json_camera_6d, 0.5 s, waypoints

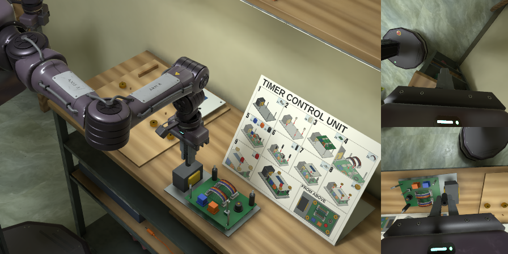R -6 82 1656, 0 75 67, -71 -47 52, 15. L -525 -300 2099, 0 75 66, 35 -62 70, 0. Base. Camera 1307, 0 -75 -66
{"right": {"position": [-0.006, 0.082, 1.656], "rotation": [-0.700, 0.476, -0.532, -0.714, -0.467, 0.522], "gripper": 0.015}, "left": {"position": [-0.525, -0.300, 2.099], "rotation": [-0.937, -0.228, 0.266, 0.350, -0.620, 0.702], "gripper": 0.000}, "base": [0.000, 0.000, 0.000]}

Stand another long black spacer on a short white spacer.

{"right": {"position": [0.000, 0.117, 1.631], "rotation": [-0.689, 0.483, -0.541, -0.725, -0.459, 0.513], "gripper": 0.000}, "left": {"position": [-0.525, -0.300, 2.100], "rotation": [-0.937, -0.228, 0.266, 0.350, -0.620, 0.702], "gripper": 0.000}, "base": [0.000, 0.000, 0.000]}
